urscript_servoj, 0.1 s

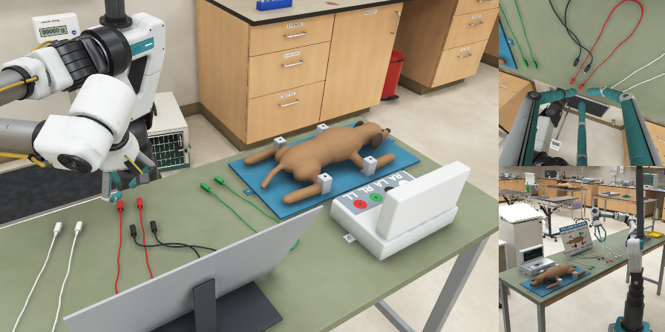R joints 128 74 -113 93 -57 111 -28, 393 -353 172, -38 29 -88, -61 -79 0, 24, tips 0 -18 199, 16 9 200, -16 9 199. Torso joints 265. Base. Camera 987 -772 728, -45 67 -59, 82 57 3
servoj([2.2286, 1.2942, -1.9796, 1.6256, -0.9962, 1.9439, -0.4967])
rq_move(220)
set_thumb([0.000, -0.018, 0.199])
set_index([0.016, 0.009, 0.200])
set_middle([-0.016, 0.009, 0.199])
set_torso([0.265])
set_base([0.000, 0.000, 0.0000])

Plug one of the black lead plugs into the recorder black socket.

servoj([2.2184, 1.3030, -1.9840, 1.6440, -1.0015, 1.9266, -0.4945])
rq_move(218)
set_thumb([0.000, -0.020, 0.199])
set_index([0.018, 0.010, 0.200])
set_middle([-0.017, 0.010, 0.199])
